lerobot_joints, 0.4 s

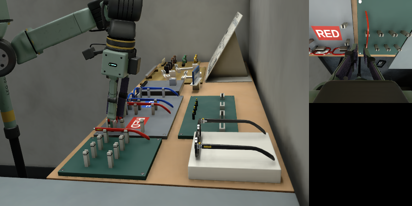R joints -34 107 85 102 -119 -96 -69, 643 -156 884, -21 0 -98, 1 -100 0, 16. Torso joints 581. Camera 903 -825 1119, -22 93 -30, 98 21 -7
{"j1.pos": -34.5, "j2.pos": 107.0, "j3.pos": 85.2, "j4.pos": 101.7, "j5.pos": -118.8, "j6.pos": -95.6, "j7.pos": -69.1, "grip.pos": 13, "t1.pos": 581.2}

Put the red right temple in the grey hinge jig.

{"j1.pos": -31.9, "j2.pos": 106.7, "j3.pos": 85.4, "j4.pos": 100.9, "j5.pos": -118.6, "j6.pos": -95.1, "j7.pos": -70.9, "grip.pos": 13, "t1.pos": 581.2}
